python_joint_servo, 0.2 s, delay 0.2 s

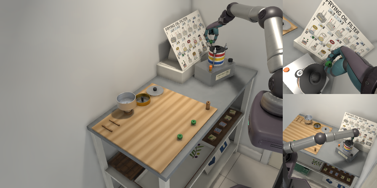R joints 74 68 28 35 3 56 -55, 451 -618 1113, -1 0 -100, 97 -24 -1, 21, tips 17 28 125, 23 63 126, 6 66 125, -10 40 66, -22 39 59. Torso joints 835. Base. Camera 198 853 1769, 39 -71 -59, -90 -42 -8
arm.servo_j([1.284, 1.188, 0.495, 0.615, 0.051, 0.973, -0.962])
arm.gripper.move(0.021)
arm.move_thumb(0.017, 0.028, 0.125)
arm.move_index(0.023, 0.063, 0.126)
arm.move_middle(0.006, 0.066, 0.125)
arm.move_ring(-0.010, 0.040, 0.066)
arm.move_little(-0.022, 0.039, 0.059)
torso.move(0.835)
base.move(0.000, 0.000, 0.000)

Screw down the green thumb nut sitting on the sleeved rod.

arm.servo_j([1.153, 1.003, 0.191, 0.920, 0.022, 0.607, -0.309])
arm.gripper.move(0.003)
arm.move_thumb(0.017, 0.046, 0.120)
arm.move_index(0.022, 0.056, 0.123)
arm.move_middle(0.006, 0.056, 0.122)
arm.move_ring(-0.010, 0.040, 0.062)
arm.move_little(-0.020, 0.039, 0.055)
